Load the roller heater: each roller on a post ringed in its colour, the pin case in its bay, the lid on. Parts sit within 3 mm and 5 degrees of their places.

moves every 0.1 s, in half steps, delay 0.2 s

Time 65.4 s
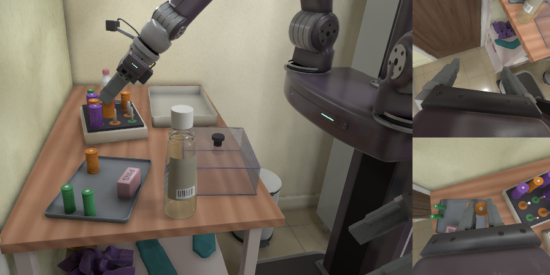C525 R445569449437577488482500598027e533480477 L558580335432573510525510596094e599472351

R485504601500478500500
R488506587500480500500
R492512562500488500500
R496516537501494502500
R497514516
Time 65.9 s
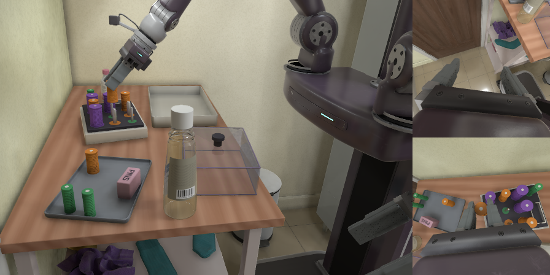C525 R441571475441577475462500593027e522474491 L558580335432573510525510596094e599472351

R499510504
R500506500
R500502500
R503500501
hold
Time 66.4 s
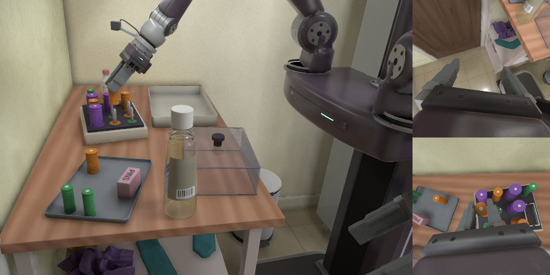C525 R441574478441576475461500592027e520476492 L558580335432573510525510596094e599472351

hold
hold
R501508502499500498500
R499516503
R499520503499500498500
R501520504
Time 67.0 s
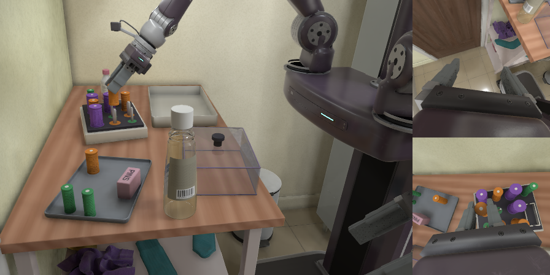C525 R441576478441577475461500592027e519478492 L558580335432573510525510596094e599472351

R503530503
R501538502
R501540502
R501534502
R501522502
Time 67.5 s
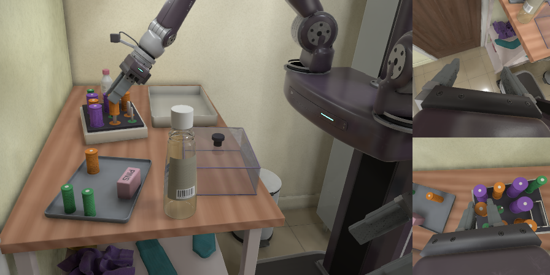C525 R440585478442577474461501592027e516484492 L558580335432573510525510596094e599472351

R501514502
hold
hold
hold
R501500502500500500510
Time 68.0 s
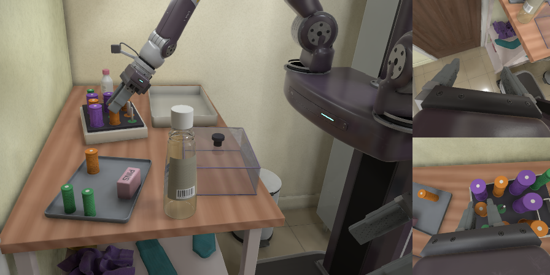C525 R440589478442577474461501592027e514487492 L558580335432573510525510596094e599472351

R501494502
R503476501
R502456495
R504444469500490500500
R502442438500480500504
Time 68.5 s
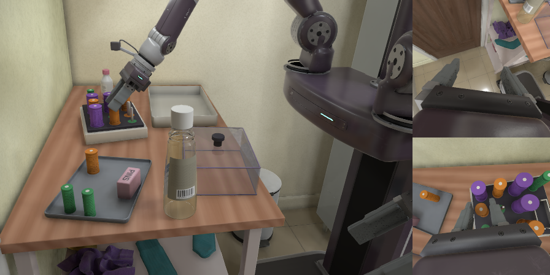C525 R440585477442577474461501592037e516484492 L558580335432573510525510596094e599472351

R501462413498476501500
R500482398499474503500
R500494392499472503500
R500496390499472503500
R500502392498472501500
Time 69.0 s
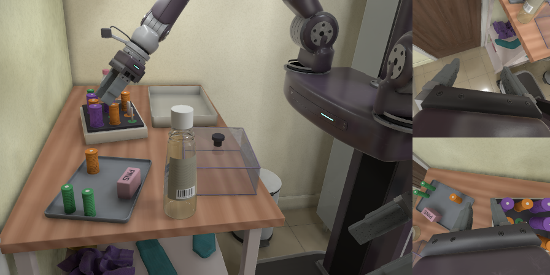C525 R440576454447576462442500581041e517480483 L558580335432573510525510596094e599472351

R500508398498472501500
R501530417499474503500
R502548438499478503500
R501548466498486501500
R500538489
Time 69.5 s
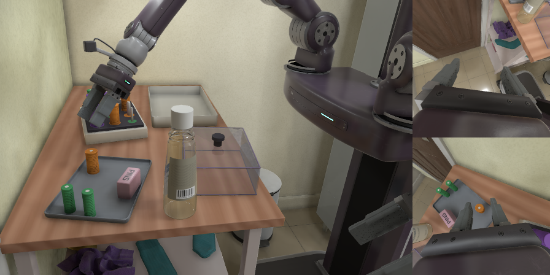C525 R440583429457576451424500565041e512489472 L558580335432573510525510596094e599472351

R500526500
R501514502498500501500
R501506502
R501504504
hold
